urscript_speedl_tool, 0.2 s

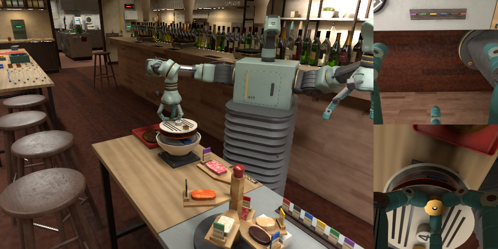R -69 460 1195, 1 100 0, 94 0 33, 22, tips 0 -20 131, 17 8 131, -16 9 131. L 482 270 706, 0 100 0, -89 0 46, 142, tips 0 82 147, 71 -41 147, -71 -41 147. Base. Camera 1411, 0 37 93, 100 0 0

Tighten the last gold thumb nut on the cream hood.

speedl(in_tool([-0.006, -0.003, -0.001, 0.00, 0.01, 2.27]), a=5) # right
rq_move(243) # right
set_thumb([0.000, -0.008, 0.006]) # right
set_index([0.018, 0.008, 0.016]) # right
set_middle([-0.016, 0.007, 0.014]) # right
speedl(in_tool([-0.002, 0.001, -0.001, 0.00, 0.00, 0.00]), a=5) # left
rq_move(0) # left
set_thumb([0.000, 0.000, 0.000]) # left
set_index([0.000, 0.000, 0.000]) # left
set_middle([0.000, 0.000, 0.000]) # left
set_base([0.000, 0.000, 0.00])
